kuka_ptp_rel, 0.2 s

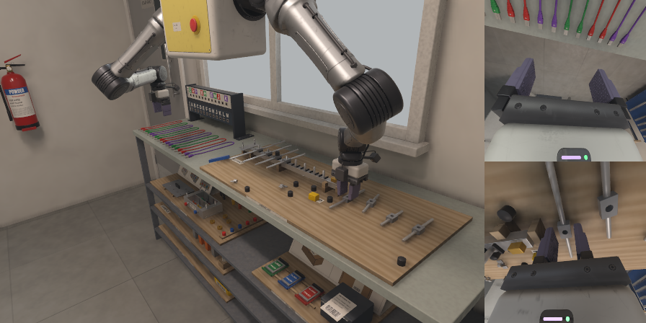R joints -15 55 -37 110 32 -63 44, 219 -354 842, 0 0 -100, -2 -100 0, 30. L joints -51 17 54 117 48 -90 -33, 39 569 991, 0 0 -100, 0 -100 0, 94. Torso joints 558. Base. Camera -559 -888 1337, 54 75 -38, 80 -60 -6

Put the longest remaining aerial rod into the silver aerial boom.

R: PTP_REL {A1 0.23, A2 -0.95, A3 -0.23, A4 -1.56, A5 -0.32, A6 0.62, A7 -0.22}
